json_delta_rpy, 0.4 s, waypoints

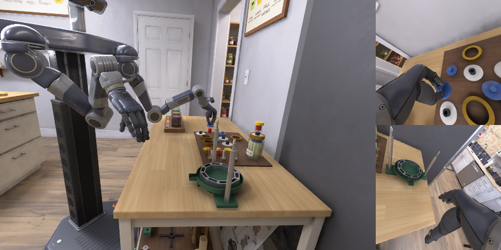R 475 -77 209, 0 0 -100, 100 0 0, 96, tips 15 -12 123, 21 106 124, 4 106 125, -13 107 122, -28 104 102. L 418 606 95, 0 0 -100, -34 -94 0, 8, tips 15 -34 124, 24 -57 126, 6 -56 125, -10 -40 61, -21 -39 55. Base. Camera 927 -436 406, -53 80 -28, 82 56 5

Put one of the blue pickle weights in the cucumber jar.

{"right": {"position": {"x": 0.1, "y": -0.1, "z": 0.3}}, "left": {"position": {"x": -78.3, "y": 24.4, "z": 34.6}, "rotation": {"roll": -0.5, "pitch": 0.0, "yaw": 16.5}, "grip": 0.00, "thumb": {"thumb_x": 2.0, "thumb_y": -13.0, "thumb_z": -4.0}, "index": {"index_x": -2.0, "index_y": 9.0, "index_z": -3.0}, "middle": {"middle_x": -0.2, "middle_y": 4.2, "middle_z": -1.7}, "ring": {"ring_x": 0.1, "ring_y": -0.9, "ring_z": -3.6}, "little": {"little_x": -0.5, "little_y": -1.0, "little_z": -3.1}}, "base": {"forward": -0.1, "left": -0.1, "turn_left": 0.0}}
